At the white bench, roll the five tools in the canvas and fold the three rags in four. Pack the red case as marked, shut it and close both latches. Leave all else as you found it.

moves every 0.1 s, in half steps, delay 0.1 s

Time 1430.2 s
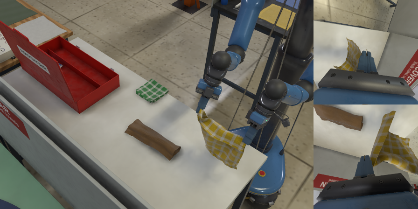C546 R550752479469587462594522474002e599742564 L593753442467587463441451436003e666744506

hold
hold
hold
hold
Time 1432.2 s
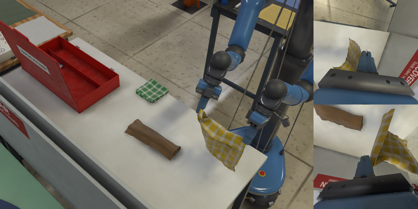C546 R550752479469587462594522474002e599742564 L593753442467587463441451436003e666744506

hold
hold
hold
hold
hold
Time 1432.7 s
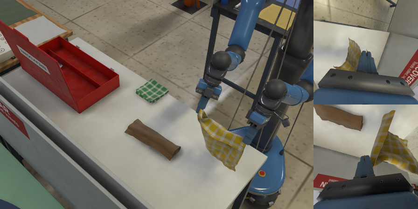C546 R550752479469587462594522474002e599742564 L593753442467587463441451436003e666744506

hold
hold
hold
R500498500502494504500 L500498500
R500498500505486507500
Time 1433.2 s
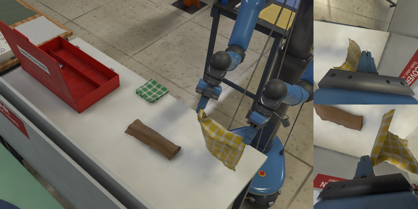C546 R550752479469587462594523475002e599742564 L593753442467587463441451436003e666744506

R502500501508478509500 L500498500
R500500503510474513500
R499500502510474513500 L501498498
R500500500511474512500
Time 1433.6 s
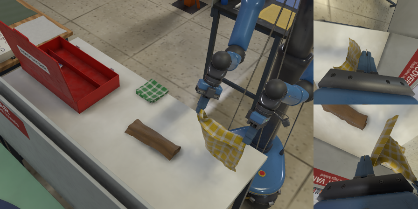C546 R550752480468587462595532493002e599742564 L593753441467587463441451436003e665744506

R500498500511472512500 L500498500
R500498500510472513500 L500498500
R500500500510474513500 L501498498
R502500501510474513500
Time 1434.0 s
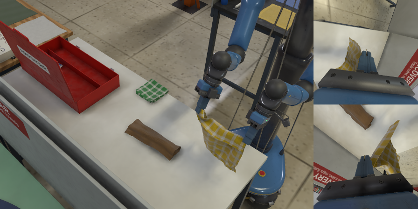C546 R550752480468587462590540516002e599742564 L593753441467587463441451436003e665744505

R502498501510474513500 L500496500
R500498503510472513500
R499500502511472512500 L501498498
R499500502511474512500
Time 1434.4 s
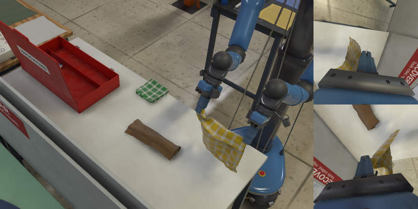C546 R550752480467587463580546537002e600742564 L593752441467587463441451436003e665743505

R500500500510474513500 L500498500
R500500500510474513500
R502498501510472513500 L503498500
R502498501510472513500 L503498500
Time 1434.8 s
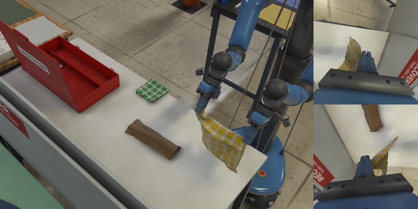C546 R550753480467587463566550557002e600742564 L593752441467587463441451436003e665743505

R500500500510472510500
R499500502510472510500 L500498500
R499498502508472512500
R500500500507472511500 L501500498
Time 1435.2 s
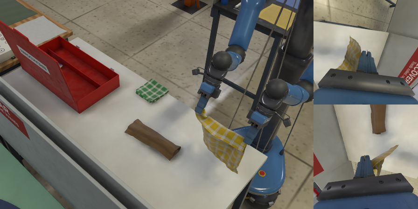C546 R550752480467587462547550573002e600742564 L593752440467587463441450436003e665743505

R500500500507472511500
R502498501508472512500
R502498501508472512500
R500498500510472510500
